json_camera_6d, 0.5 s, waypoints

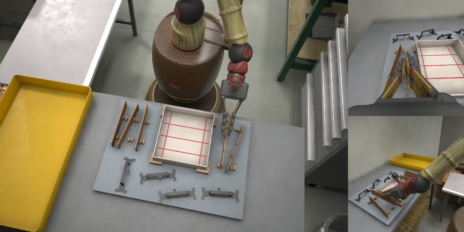R 188 53 1116, -15 98 15, -98 -16 9, 2. Base. Camera 1935, 0 -47 -88
{"arm": {"position": [0.188, 0.053, 1.116], "rotation": [-0.107, 0.132, -0.985, -0.983, -0.164, 0.085], "gripper": 0.002}, "base": [0.000, 0.000, 0.000]}

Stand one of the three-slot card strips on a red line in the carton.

{"arm": {"position": [0.106, 0.022, 1.091], "rotation": [-0.112, 0.151, -0.982, -0.982, -0.170, 0.086], "gripper": 0.000}, "base": [0.000, 0.000, 0.000]}
